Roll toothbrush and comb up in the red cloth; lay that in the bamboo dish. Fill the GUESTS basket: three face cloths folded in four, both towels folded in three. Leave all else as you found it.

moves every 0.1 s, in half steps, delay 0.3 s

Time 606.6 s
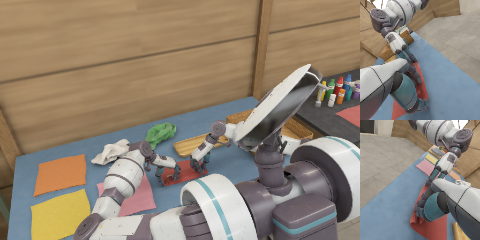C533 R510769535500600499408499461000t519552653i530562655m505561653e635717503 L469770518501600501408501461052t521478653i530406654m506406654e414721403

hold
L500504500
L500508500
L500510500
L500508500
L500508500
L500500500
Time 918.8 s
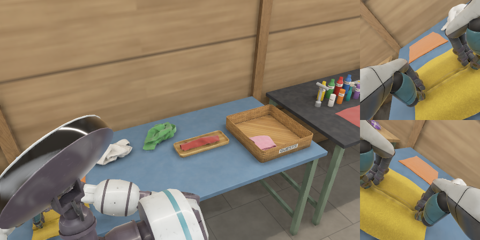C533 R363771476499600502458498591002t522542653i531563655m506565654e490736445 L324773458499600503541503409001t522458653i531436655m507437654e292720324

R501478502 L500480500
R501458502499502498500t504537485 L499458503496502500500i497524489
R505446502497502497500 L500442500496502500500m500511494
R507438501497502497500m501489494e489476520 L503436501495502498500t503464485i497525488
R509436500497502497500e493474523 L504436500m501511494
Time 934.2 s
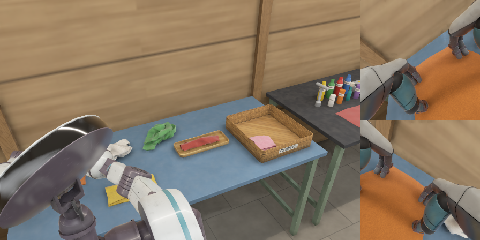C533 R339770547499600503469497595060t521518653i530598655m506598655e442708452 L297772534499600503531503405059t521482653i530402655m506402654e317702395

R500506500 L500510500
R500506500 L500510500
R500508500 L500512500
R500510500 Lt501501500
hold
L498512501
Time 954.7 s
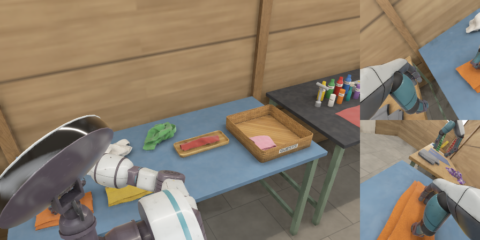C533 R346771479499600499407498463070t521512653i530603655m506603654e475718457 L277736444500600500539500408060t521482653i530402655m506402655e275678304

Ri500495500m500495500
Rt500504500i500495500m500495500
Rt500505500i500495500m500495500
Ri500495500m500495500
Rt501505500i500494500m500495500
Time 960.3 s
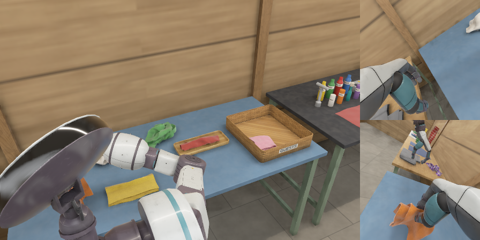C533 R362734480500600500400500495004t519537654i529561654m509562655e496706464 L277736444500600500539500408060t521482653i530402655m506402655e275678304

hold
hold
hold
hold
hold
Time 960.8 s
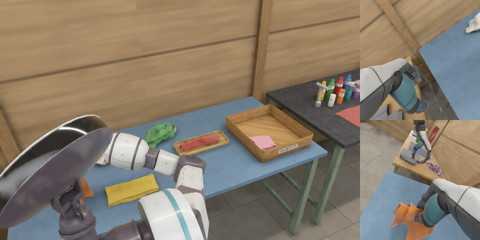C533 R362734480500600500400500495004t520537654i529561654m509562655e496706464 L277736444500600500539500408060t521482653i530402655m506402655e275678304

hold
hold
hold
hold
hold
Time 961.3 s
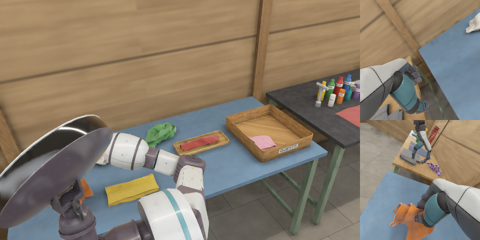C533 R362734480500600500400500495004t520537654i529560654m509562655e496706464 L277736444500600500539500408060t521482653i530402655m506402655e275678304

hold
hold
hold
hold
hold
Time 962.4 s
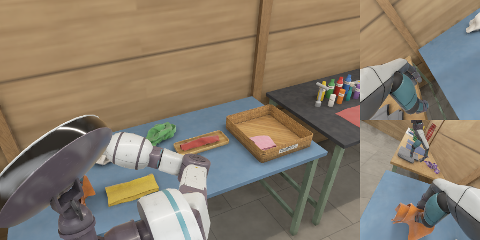C533 R368734481500600500400500502004t519537654i529560654m509562655e501705464 L277736444500600500539500408060t521482653i530402655m506402655e275678304

R586490512500528500500
R585492510499528498500
R585492510499526498500
R586494512499526498500e581480475
R586496512499526498500e582478473
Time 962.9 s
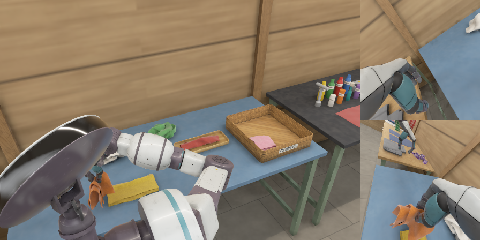C533 R390731484500600500404500528004t518537654i529560654m509563655e523704460 L277736444500600500539500408060t521482653i530402655m506402655e275678304

R586498512500524500500
R587502510499522498500
R588498512499524498500
R585500510499524498500
R585500510497522499500
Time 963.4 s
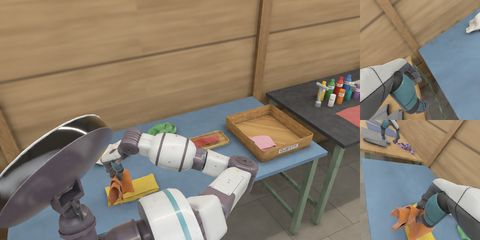C533 R414730487500600500413500550004t516537654i529559654m509563656e545700453 L277736444500600500539500408060t521482653i530402655m506402655e275678304

R587500510497522499500
R587500510499522498500t510541485e569458459
R586500512499522498500e567454458
R586500512499520498500
R586500512499518498500
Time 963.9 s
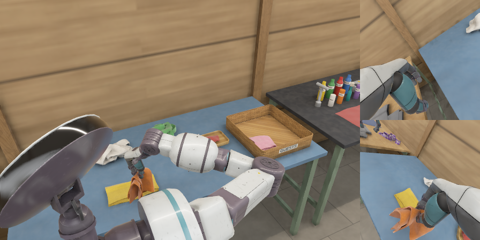C533 R438730489500600499426501567003t515537654i529559654m509564656e565693442 L277736444500600500539500408060t521482653i530402655m506402655e275678304

R586500512497518497500
R587498514497518499500
R586500517499516498500
R586500517499512498500
R585498519497512499500
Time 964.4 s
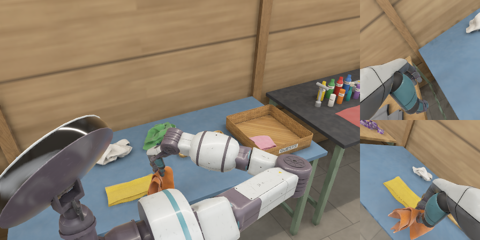C533 R462729493501600498440503580003t514538654i529558653m509564656e582680429 L277736444500600500539500408060t521482653i530402655m506402655e275678304

R586500521497512499500
R586502521499512498500
R586502521499510498500
R587502523497510499500
R585502524497510499500
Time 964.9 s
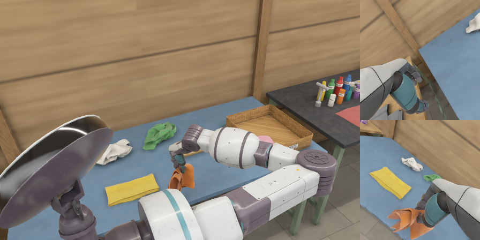C533 R486730498502600496450504586003t513538654i529558653m509564656e594664416 L277736444500600500539500408060t521482653i530402655m506402655e275678304

R585504524499510498500
R585504524498508496500
R582504523497506497500
R576504523497506499500e508482479
R569502522
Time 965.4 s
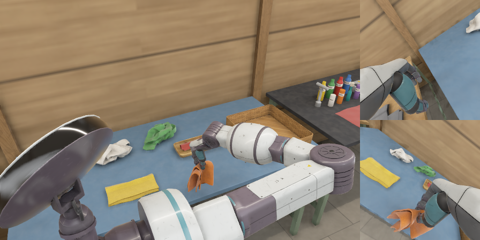C533 R509730504503600494457506590003t513538654i529557653m509564656e599651406 L277736444500600500539500408060t521482653i530402655m506402655e275678304

R552502519499504498500
R536504513
R518500507
hold
hold
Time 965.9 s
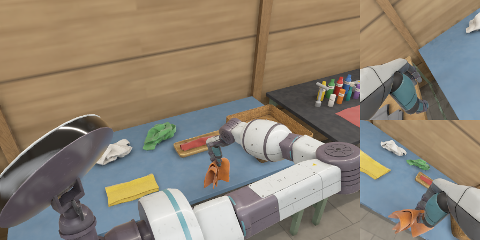C533 R527731510503600492461509592003t513538654i529557653m509564656e601645401 L277736444500600500539500408060t521482653i530402655m506402655e275678304

hold
hold
hold
B500498500
B500495500
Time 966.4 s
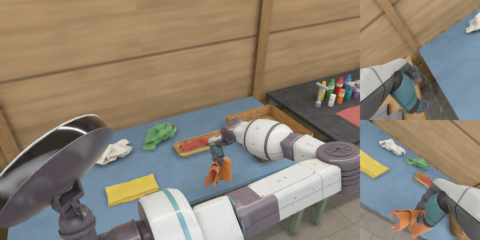C533 R529731510504600492461509592003t513538654i529557653m509564656e601645400 L277736444500600500539500408060t521482653i530402655m506402655e275678304

B500493500
R504502500 B500490500
B500488500
B500486500
B500484500
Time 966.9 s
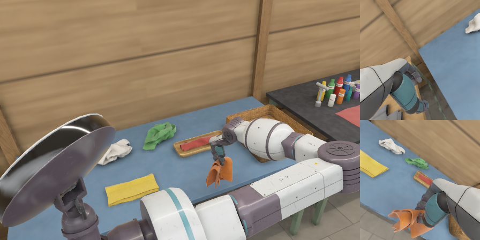C533 R531731511504600492461509592003t513538654i529557653m509564656e602645401 L279736445500600500539500408060t521482653i530402655m506402655e277678305

B500481500
B500479500
B500477500
B500475499
R500500500 B500474499
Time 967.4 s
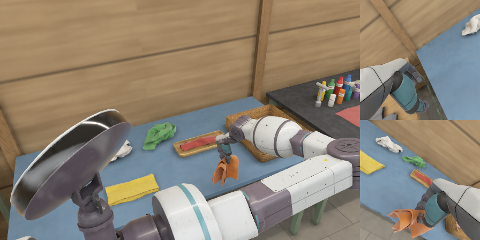C533 R539731514504600492461509592003t513538654i529557653m509564656e610645404 L287736448500600500539500408060t521482653i530402655m506402655e284678308

B500472500
B500470500
B500468500
B500467500
B500466500
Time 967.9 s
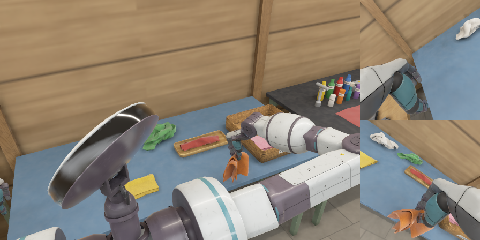C533 R552731520504600492461509592003t513538654i529557653m509564656e623645409 L301736454500600500539500408060t521482653i530402655m506402655e297678314

B500465500
B500463500
B500462500
B500462499
B500462499
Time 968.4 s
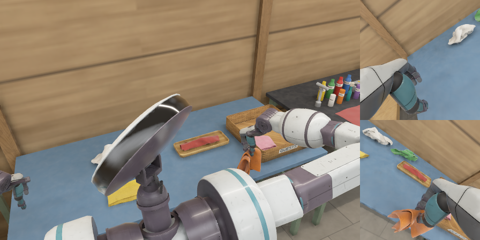C533 R570731527504600492461509592003t513538654i529557653m509564656e640645416 L318736461500600500539500408060t521482653i530402655m506402655e314678321

B500461500
B500460500
B500460500
B500460500
B500460500
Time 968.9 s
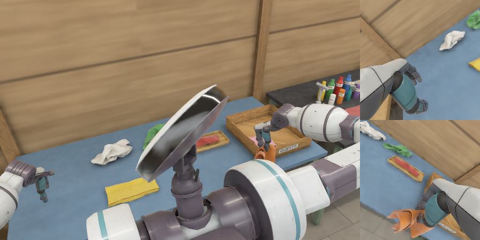C533 R590731536504600492462509592003t513538654i529557653m509564656e659645424 L338736470500600500539500408060t521482653i530402655m506402655e334678330

B500461499
B500461499
B500461500
B500462500
B499463500
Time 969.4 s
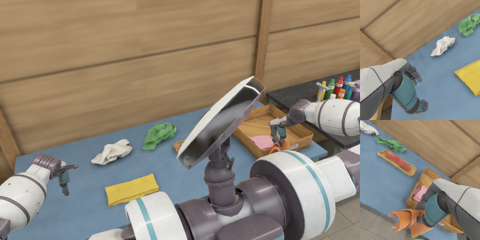C533 R610731544504600492462509592003t513538654i529557653m509564656e680645433 L358736479500600500539500408060t521482653i530402655m506402655e354678338

B499464500
B500465500
B500467500
B500468500
B500469499
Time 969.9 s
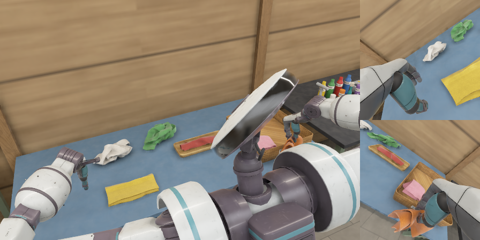C533 R629731552504600492462509592003t513538654i529557653m509564656e699645441 L377736487500600500539500408060t521482653i530402655m506402655e373678346

B500471499
B500473500
B500474500
B500476500
B500478500
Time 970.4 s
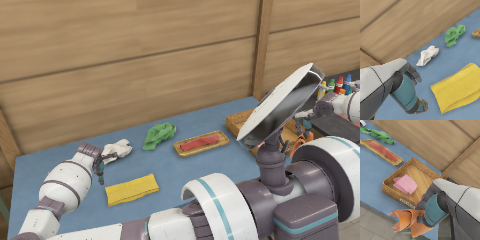C533 R645731558504600492462509592003t513538654i529557653m509564656e715645447 L393736494500600500539500408060t521482653i530402655m506402655e389678353

B500481500
B500483500
B500485500
B500487500
B500489500
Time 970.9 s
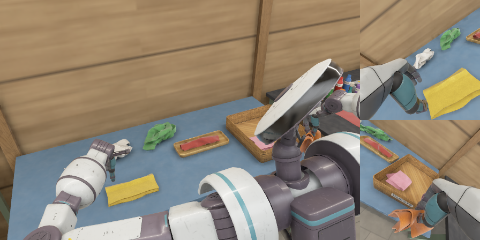C533 R656732563504600492462509592003t513538654i529557653m509564656e727645452 L404736498500600500539500408060t521482653i530402655m506402655e401678358

B500492500
B500494500
hold
hold
hold
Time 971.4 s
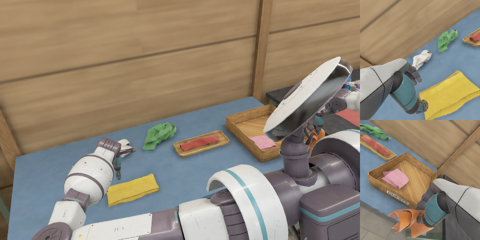C533 R662732565504600492462509592003t513538654i529557653m509564656e733645455 L410736501500600500539500408060t521482653i530402655m506402655e407678361

hold
hold
hold
hold
hold
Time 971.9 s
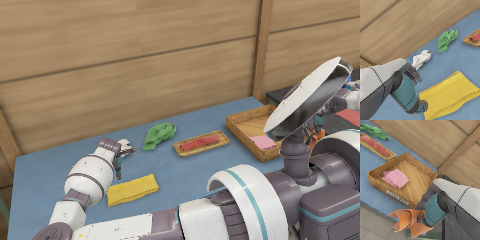C533 R662731565504600492462509592003t513538654i529557653m509564656e734645455 L410736501500600500539500408060t521482653i530402655m506402655e407678361

hold
hold
hold
hold
hold
hold
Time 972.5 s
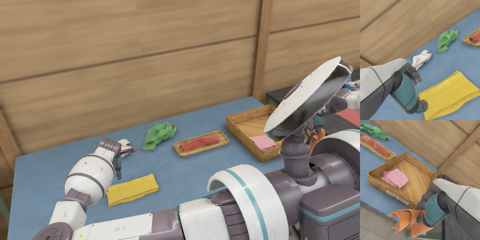C533 R662731565504600492462509592003t513538654i529557653m509564656e734645455 L410736501500600500539500408060t521482653i530402655m506402655e407678361

hold
hold
hold
R494504507497500499500
R489508516495500498500
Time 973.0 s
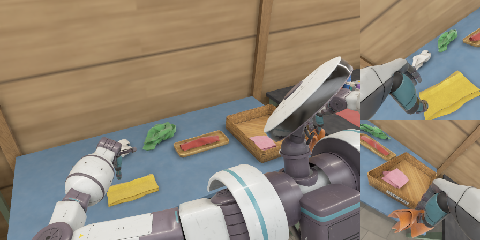C533 R662731565504600492462509592003t513538654i529557653m509564656e734645455 L410736501500600500539500408060t521482653i530402655m506402655e407678361

R484512522492500497500
R482514528489500496500
R481514530487500495500
R480514533487500495500
R480514535487500495500
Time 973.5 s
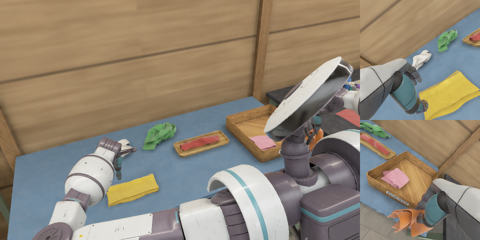C533 R660733568505599489462512592003t513537654i529557653m509564656e732650459 L410736501500600500539500408060t521482653i530402655m506402655e407678361

R480514535486500493500
R480514535485500491500
R479512537485500491500
R479512537483500490500
R481512537483500490500i499482491
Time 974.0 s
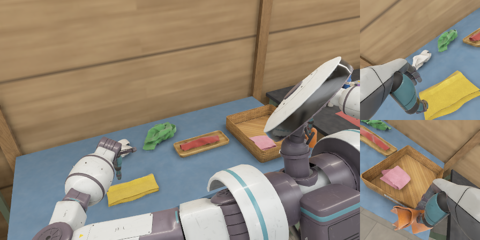C533 R655737576509597476462526589003t513537654i529557653m509563655e725666473 L410736501500600500539500408060t521482653i530402655m506402655e407678361

R481512537483500492500
R484512538485500491500
R484512538485500491500
R484512538486500493500
R484514538489498494500
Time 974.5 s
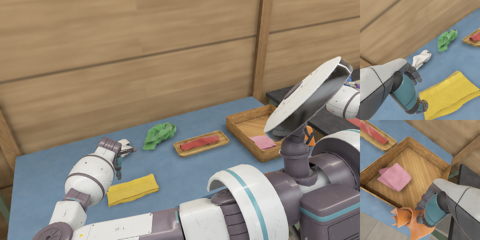C533 R650740586516591461465542584002t513537654i530556653m509563655e711681488 L410736501500600500539500408060t521482653i530402655m506402655e407678361

R485514535490498493500
R486516532492500492500e449504538
R486518532494500496500
R487522530497500497500
R488526527497500497500
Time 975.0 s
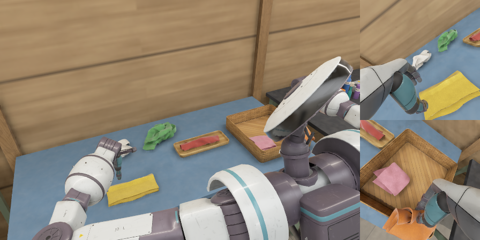C533 R646743595521584450467554577002t513536654i530556653m509563655e695687502 L410736501500600500539500408060t521482653i530402655m506402655e407678361

R488526527
R490528526497500497500
R491530524
R490530522497498497500
R491532519
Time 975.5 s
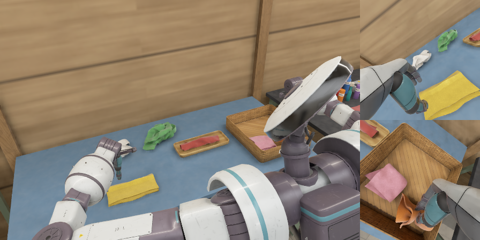C533 R643749603522581446468559575002t513536654i530555652m509563655e682689510 L410736501500600500539500408060t521482653i530402655m506402655e407678361

R492532517499500498500
R495532513
R496530511504500498500
R498524505504500500500
R499516503
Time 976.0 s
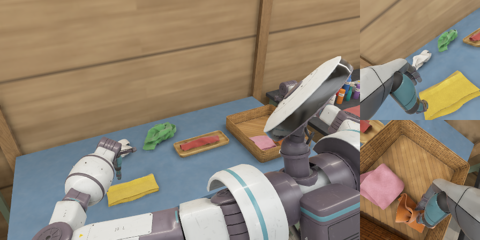C533 R641758609523579443469562572002t513536654i530555652m509562655e671691515 L410736501500600500539500408060t521482653i530402655m506402655e407678361

hold
R500504500
hold
hold
hold
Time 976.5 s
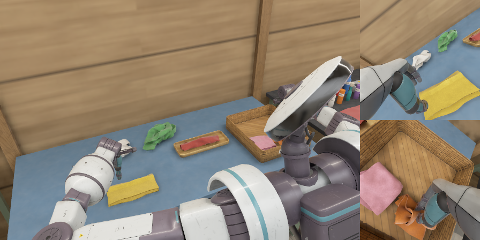C533 R640763611523580444469560574002t513536654i530555652m509563655e668693515 L410736501500600500539500408060t521482653i530402655m506402655e407678361

R499500503
R497500508
R496502515
R495502518
R498502514500498500500
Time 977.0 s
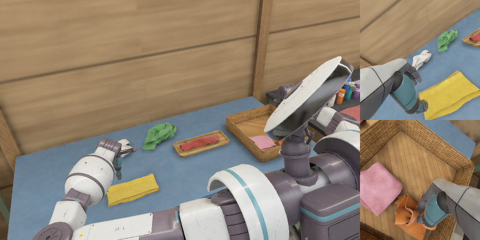C533 R640764611523580444469560574002t513536654i530555652m509563655e668693515 L410736501500600500539500408060t521482653i530402655m506402655e407678361

R497502508
hold
R501500502
hold
hold
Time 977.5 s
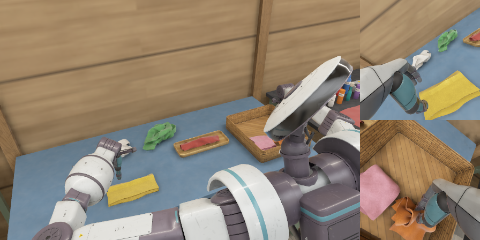C533 R639764615523580444468560573002t513536654i530555652m509563655e662693518 L410736501500600500539500408060t521482653i530402655m506402655e407678361

R499498503t511541486i499484492
R500498504503502501500t510530491i499495497m498495496
R498498505t509509497i500516503m498511499
R499498507504500500500t508494500i501525503m498518500
R497496508505500502500t509491500i501527501m499515499
R497496508t505488500i501522499m499517500
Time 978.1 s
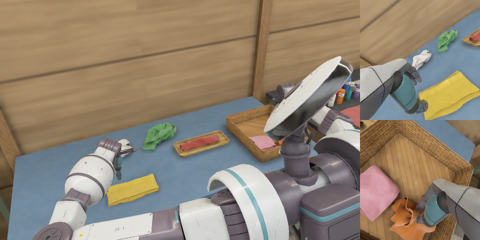C533 R639764615523580445469559574003t513536654i529556653m508563655e662692518 L410736501500600500539500408060t521482653i530402655m506402655e407678361

R498498505503500501500t501495500i500509499m499508500
R498500505t500499500i500501500
R501500502t499501500i500497500
Rm500499500
hold
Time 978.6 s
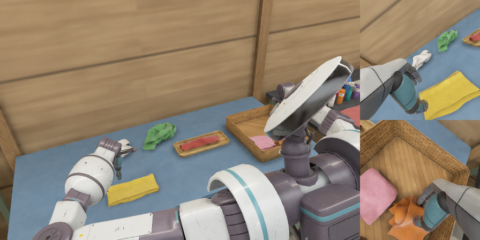C533 R638763617522582448468557576038t522529653i530589654m506587654e662692518 L410736501500600500539500408060t521482653i530402655m506402655e407678361

hold
R496494506505500502500
R495486513511500504500
R494478516516500506500
R494474516519500509500e547498482
R494472511522500510500e557498475
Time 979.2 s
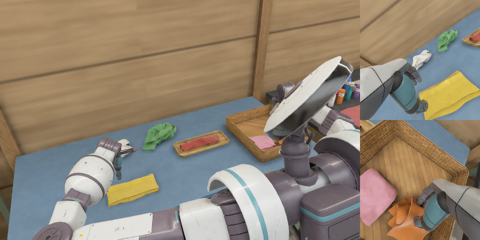C533 R638763618522583449468555577036t522530653i530586654m506586654e663692518 L410736501500600500539500408060t521482653i530402655m506402655e407678361

R496468506525500511500
R494468501523500512500
R497474497519500509500
R497480497515500509500
R497484499511500506500
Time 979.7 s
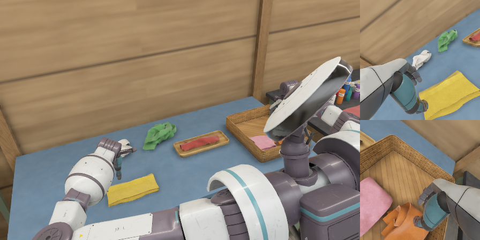C533 R636756623515593466464537586036t522530653i530586654m506586654e675692512 L410736501500600500539500408060t521482653i530402655m506402655e407678361

hold
R500498500501500502500
hold
hold
R502498495502508499500t500497500i500502500m500503500
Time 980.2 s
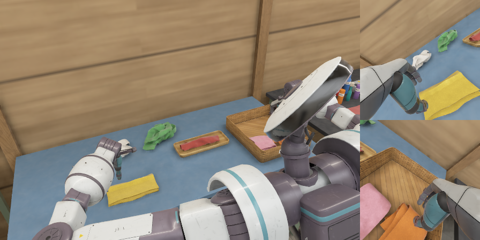C533 R635751623510597479462524590036t522530653i530586654m506586654e684692507 L410736501500600500539500408060t521482653i530402655m506402655e407678361

R501496488504516498500t500495500i500504500m500505500
R504496483508522499500
R505496481508524499500
R507494482508528499500t500499500
R505494481510530498500
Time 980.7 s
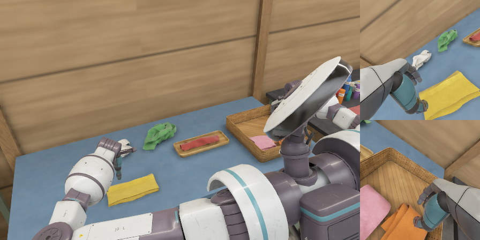C533 R635750621509597479468522592040t522528653i530588654m505588654e687692506 L410736501500600500539500408060t521482653i530402655m506402655e407678361

R505496481510530498500
R506498480507530497500
R506498480505530498500
R505498481506530499500e515494489
R507498482507532497500
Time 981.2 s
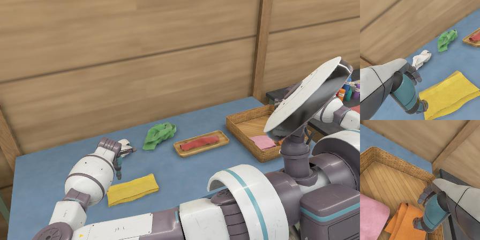C533 R636749616505599486494514599045t521525653i530590654m505591654e695692499 L410736501500600500539500408060t521482653i530402655m506402655e407678361

R509498481505532498500
R506502480504530498500
R507500482504530498500
R507502482504532498500
R505502482504532498500
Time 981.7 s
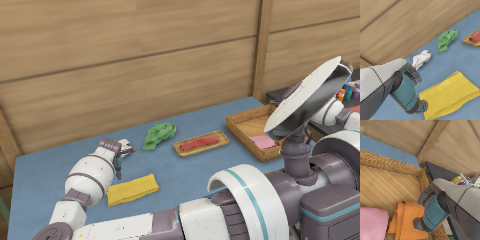C533 R638748611503600491524507597045t521525653i530590654m505591654e699692496 L410736501500600500539500408060t521482653i530402655m506402655e407678361

R506504484504530498500
R508502483502530499500
R507504482502532499500
R508504483504532498500e493504505
R508506483504532498500
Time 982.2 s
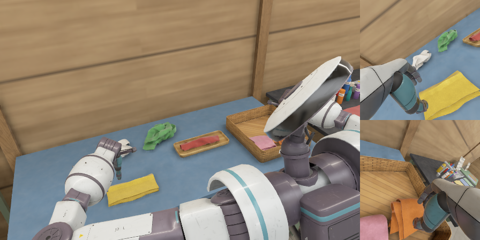C533 R640749607501600495551503586045t521525653i530590654m505591654e699693496 L410736501500600500539500408060t521482653i530402655m506402655e407678361

R510506483502532499500
R508508483502530499500
R508510483502530499500
R505510482500532500500
R506510484500532500500
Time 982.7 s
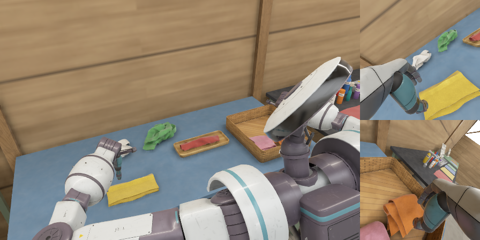C533 R642750602500600498575501566045t521525653i530590654m505591654e697696496 L410736501500600500539500408060t521482653i530402655m506402655e407678361

R507512486499532498500
R507518486499532498500
R508532488499528498500e483514505
R507542490499522498500
R504538494499516498500
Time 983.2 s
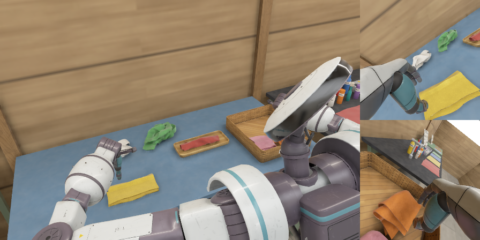C533 R644753597499600500591501541045t521525653i530590654m505591654e694700497 L410736501500600500539500408060t521482653i530402655m506402655e407678361

R502530495500510500500
R501514497
hold
hold
R500500500
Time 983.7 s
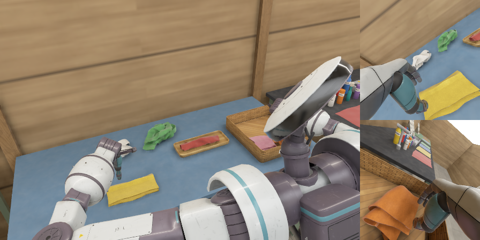C533 R646762595500600500597500523045t521525653i530590654m505591654e690704498 L410736501500600500539500408060t521482653i530402655m506402655e407678361

R500502500
R501508502
R500514504499500498500
R499522507
R499526507501500497500
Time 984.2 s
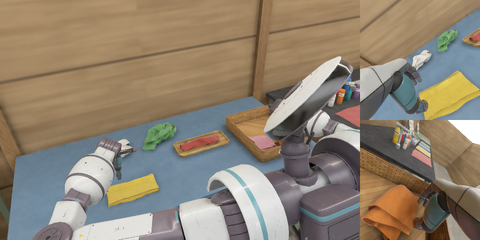C533 R646762595500600500597500522045t521525653i530590654m505591654e690705498 L410736501500600500539500408060t521482653i530402655m506402655e407678361

R502522505
R502514504
R501508502
Ri500501500
hold
